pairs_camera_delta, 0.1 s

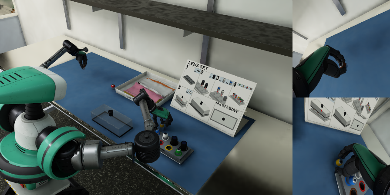R 84 142 1354, 4 82 57, 99 -12 10, 36, tips 15 22 125, 23 73 126, 6 72 126, -10 40 66, -22 39 59. L -441 -225 1760, 1 81 59, -23 58 -78, 16, tips 15 -30 124, 24 -60 125, 6 -63 125, -10 -43 56, -22 -42 51. Base. Camera 906, 0 -83 -55

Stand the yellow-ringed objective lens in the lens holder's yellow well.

R: position x=+0 y=+1 z=+1 grip=-4 thumb thumb_x=+0 thumb_y=+4 thumb_z=-1 index index_x=+0 index_y=-3 index_z=-1 middle middle_x=+0 middle_y=-2 middle_z=-1 ring ring_x=+0 ring_y=+0 ring_z=+0 little little_x=+0 little_y=+0 little_z=+0 | L: position x=+0 y=+0 z=+0 grip=-15 thumb thumb_x=+1 thumb_y=-11 thumb_z=-3 index index_x=-1 index_y=+7 index_z=-2 middle middle_x=+0 middle_y=+4 middle_z=-1 ring ring_x=+0 ring_y=+0 ring_z=+0 little little_x=+1 little_y=+1 little_z=+1 | base forward=+0 left=+0 turn_left=+0.0
